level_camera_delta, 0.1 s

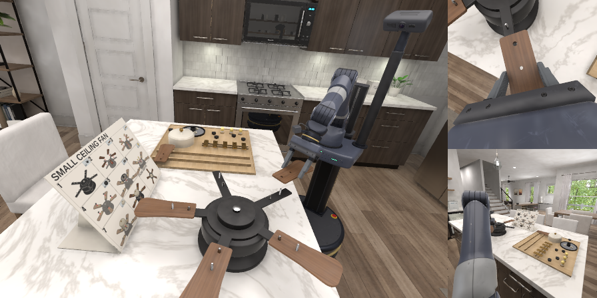R 287 440 686, -38 87 -31, -63 -1 77, 62. Base. Camera 614, 3 47 88, 100 -7 0

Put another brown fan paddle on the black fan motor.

R500499501500500500489 B524517481
